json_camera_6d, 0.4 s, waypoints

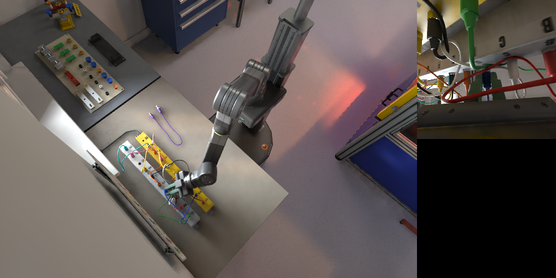R -185 239 1196, -82 40 41, 25 89 -37, 14. Base. Camera 1302, 5 -40 -92
{"arm": {"position": [-0.185, 0.239, 1.196], "rotation": [0.518, 0.202, 0.831, 0.253, 0.892, -0.374], "gripper": 0.014}, "base": [0.000, 0.000, 0.000]}

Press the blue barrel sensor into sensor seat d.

{"arm": {"position": [-0.185, 0.244, 1.209], "rotation": [0.519, 0.200, 0.831, 0.252, 0.893, -0.372], "gripper": 0.000}, "base": [0.000, 0.000, 0.000]}
